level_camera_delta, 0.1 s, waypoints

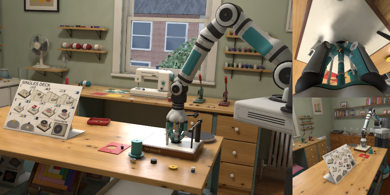R 172 477 1574, 0 100 0, -64 0 -77, 11, tips 0 -13 146, 13 -5 146, 8 10 146, -8 10 146, -13 -5 146. Base. Camera 538, 1 17 98, 100 -5 0

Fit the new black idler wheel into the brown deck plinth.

R500498501500500500504t500497500i502499500m501502500r499501500l498500500 B500500500
